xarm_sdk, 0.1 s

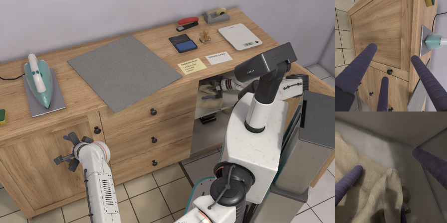R 374 -698 475, 89 6 -45, 45 4 89, 114. L 699 182 815, 72 -34 -61, 55 -26 79, 81. Camera 101 748 1855, 22 -63 -74, -94 -35 2
right.set_servo_cartesian([374.2, -697.6, 475.4, 116.8, 0.5, 94.3])
right.set_gripper_position(834)
left.set_servo_cartesian([699.3, 181.9, 815.3, 127.7, -0.1, 64.8])
left.set_gripper_position(593)

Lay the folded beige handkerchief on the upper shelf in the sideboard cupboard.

right.set_servo_cartesian([373.0, -698.3, 471.4, 117.0, 0.5, 94.0])
right.set_gripper_position(838)
left.set_servo_cartesian([699.4, 181.8, 815.3, 127.7, 0.0, 64.8])
